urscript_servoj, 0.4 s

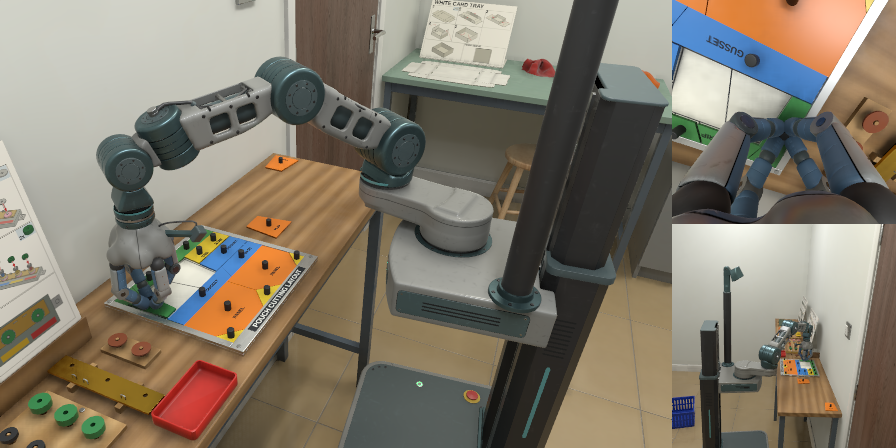R joints 17 -65 51 60 0 68 -15, 556 330 33, 0 0 -100, 45 89 0, 6, tips 0 -12 157, 12 0 157, 0 14 157, -13 0 157. Torso joints 539. Base. Camera 66 929 634, 22 -82 -53, -96 -27 3
servoj([0.2948, -1.1377, 0.8968, 1.0497, -0.0020, 1.1954, -0.2556])
rq_move(245)
set_thumb([0.000, -0.012, 0.157])
set_index([0.012, 0.000, 0.157])
set_middle([0.000, 0.014, 0.157])
set_ring([-0.013, 0.000, 0.157])
set_torso([0.539])
set_base([0.000, 0.000, 0.0000])

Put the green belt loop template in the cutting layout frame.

servoj([0.2838, -1.1283, 0.9080, 1.0422, -0.0022, 1.1913, -0.2535])
rq_move(255)
set_thumb([0.000, 0.002, 0.149])
set_index([-0.010, 0.000, 0.144])
set_middle([0.000, -0.007, 0.145])
set_ring([0.009, 0.000, 0.144])
set_base([0.000, 0.000, 0.0002])
